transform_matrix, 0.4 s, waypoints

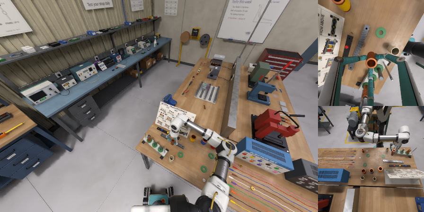R 502 -147 167, 0 0 -100, -77 64 0, 29, tips 0 -20 198, 19 10 198, -19 9 199. Base. Camera 58 -11 1136, 68 -1 -73, -2 -100 0
matrix: -0.638 -0.770 -0.001 0.502 -0.770 0.638 -0.003 -0.147 0.003 -0.002 -1.000 0.167; gripper: 0.029; thumb: 0.000 -0.020 0.198; index: 0.019 0.010 0.198; middle: -0.019 0.009 0.199
base: 0.000 0.000 0.000

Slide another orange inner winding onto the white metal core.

matrix: -0.638 -0.770 0.002 0.518 -0.770 0.638 -0.001 -0.031 -0.001 -0.002 -1.000 0.191; gripper: 0.014; thumb: 0.000 -0.012 0.196; index: 0.005 0.003 0.193; middle: -0.003 0.003 0.194
